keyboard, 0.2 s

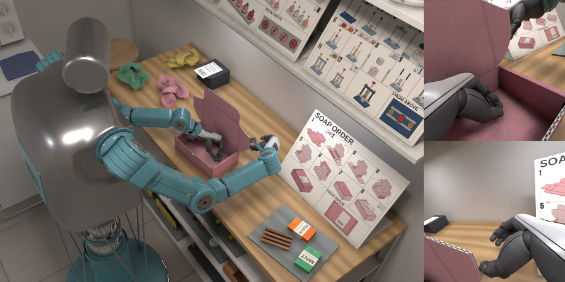R 204 1252 1208, -48 60 64, 80 0 60, 44, tips 15 17 124, 21 76 125, 4 76 125. L 51 1351 1217, 21 88 -43, -91 1 -42, 0, tips 16 -42 124, 21 -53 125, 4 -45 121. Base. Camera 2170, 2 72 70, 100 -2 0

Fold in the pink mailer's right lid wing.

R> a16 f2 s4 q3 z4 index 0 2 0 middle 0 1 0
